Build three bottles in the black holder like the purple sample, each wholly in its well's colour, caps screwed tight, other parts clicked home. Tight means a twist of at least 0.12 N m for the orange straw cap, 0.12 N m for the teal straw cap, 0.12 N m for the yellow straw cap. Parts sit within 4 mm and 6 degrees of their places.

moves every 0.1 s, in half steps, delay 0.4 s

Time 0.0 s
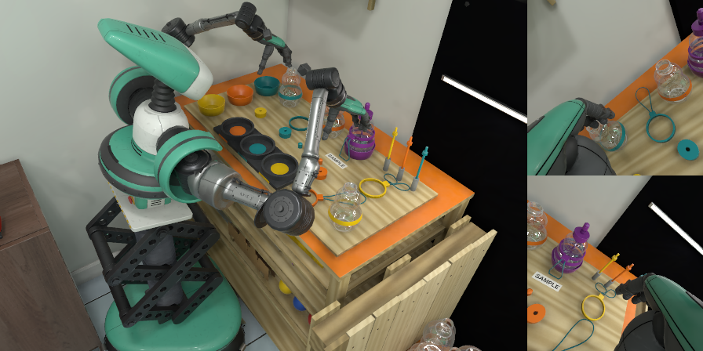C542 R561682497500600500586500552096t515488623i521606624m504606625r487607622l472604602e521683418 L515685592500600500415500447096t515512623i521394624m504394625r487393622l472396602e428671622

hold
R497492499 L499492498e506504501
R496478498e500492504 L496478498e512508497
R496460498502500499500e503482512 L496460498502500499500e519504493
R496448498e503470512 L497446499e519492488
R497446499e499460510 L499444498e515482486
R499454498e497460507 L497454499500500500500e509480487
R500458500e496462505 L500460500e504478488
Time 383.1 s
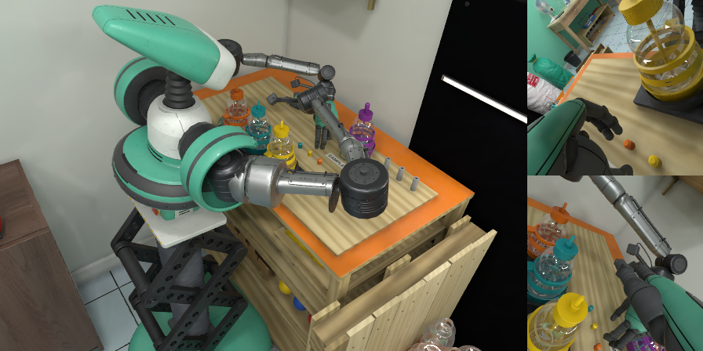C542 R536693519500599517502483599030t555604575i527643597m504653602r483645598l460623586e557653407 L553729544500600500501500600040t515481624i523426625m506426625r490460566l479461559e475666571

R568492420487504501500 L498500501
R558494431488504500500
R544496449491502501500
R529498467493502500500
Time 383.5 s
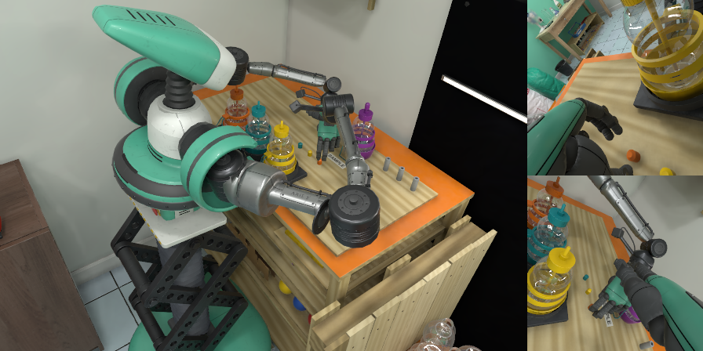C542 R550692501500600508506492600030t555604575i527643597m504653602r483645598l460623586e550656391 L555734539500600500508500600040t515481624i523426625m506426625r490460566l479461559e480670565

R514498484
hold
hold
hold
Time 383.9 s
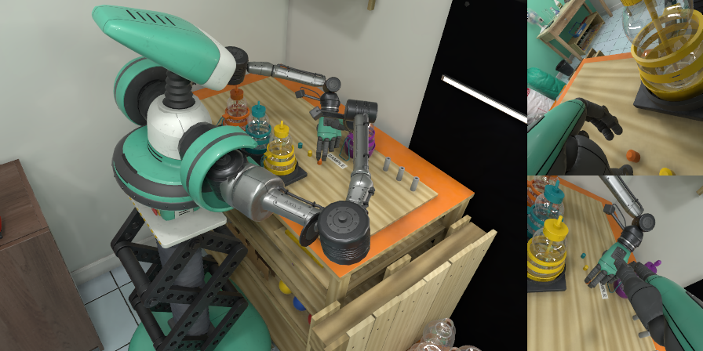C542 R561691488499600502507498600030t555604575i527643597m504653602r483645598l460623586e545659383 L555734539500600500508500600040t515481624i523426625m506426625r490460566l479461559e480670565

L498516501t500495500i500505500m500505500
L498530504
L498536504i500505500m500505500
L499530503t500496500i500505500m500505500
L500524500t500496500i500505500m500504500
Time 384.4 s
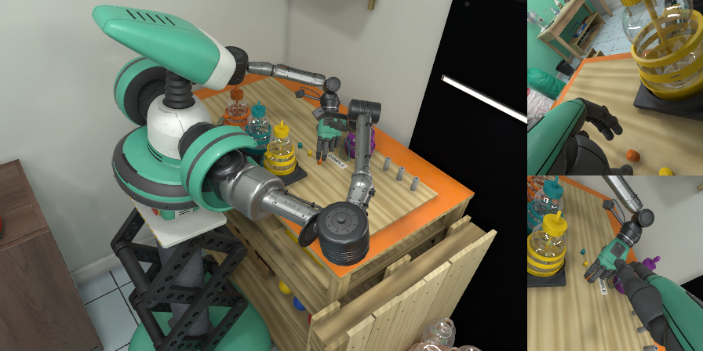C542 R562691487500600500508500600030t555604575i527643597m504653602r483645598l460623586e544659382 L555734539500600500508500600040t515481624i523426625m506426625r490460566l479461559e480670565

L500516500t500496500i500505500m500505500
L499508498t500496500i500505500m500505500
Lt499496500i500505500m500505500
Lt499496500i500505500m500505500
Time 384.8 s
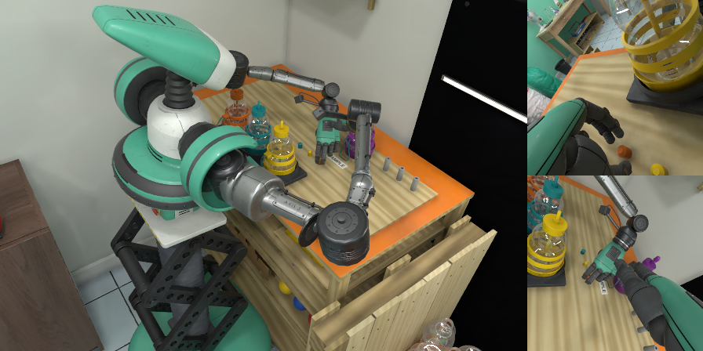C542 R562691487500600500508500600030t555604575i527643597m504653602r483645598l460623586e544659382 L555740540500600500508500600028t515475624i523432625m506432625r490460566l479461559e480673564

Lt500496500i500505500m500505500
Lt500495500i500505500m500505500
L500500500t501500500i500506500m500501500
Lt500498499i500502499m500501499
